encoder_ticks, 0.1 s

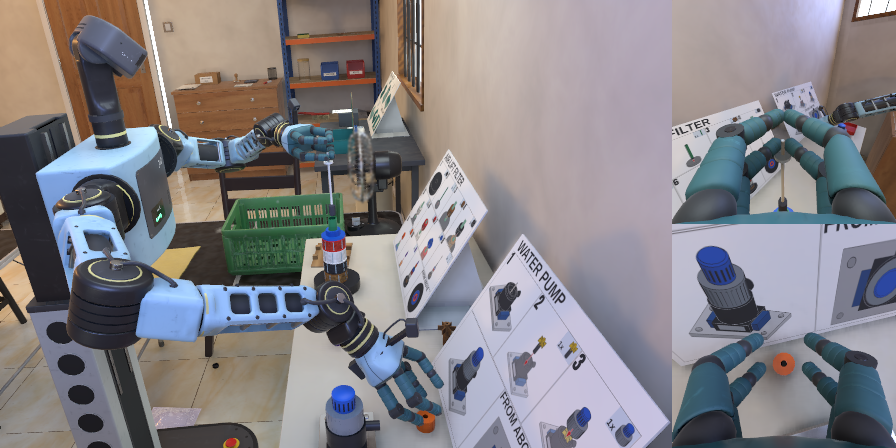R joints 90 71 -110 98 44 -45 160, 598 -427 857, 66 -20 -72, -30 -95 -1, 41, tips 19 -29 131, 19 29 131, -19 29 131, -19 -29 131. L joints 46 57 -37 132 -115 28 -75, 484 42 1149, 57 -82 -4, -82 -57 0, 0, tips 18 7 130, 19 -7 130, -19 -10 131, -19 8 131. Torso joints 643. Base. Camera 450 -1060 1451, 4 91 -40, 100 -7 -7
3072,2859,797,3165,2543,1537,3866,41,19,-29,131,19,29,131,-19,29,131,-19,-29,131,2575,2701,1623,3555,737,2362,1199,0,18,7,130,19,-7,130,-19,-10,131,-19,8,131,643,0,0,2048

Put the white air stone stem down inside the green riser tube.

3072,2860,797,3165,2543,1537,3866,42,19,-29,131,19,29,131,-19,29,131,-19,-29,131,2564,2710,1623,3558,738,2351,1194,0,18,5,129,19,-4,129,-19,-5,130,-19,3,129,643,0,0,2048
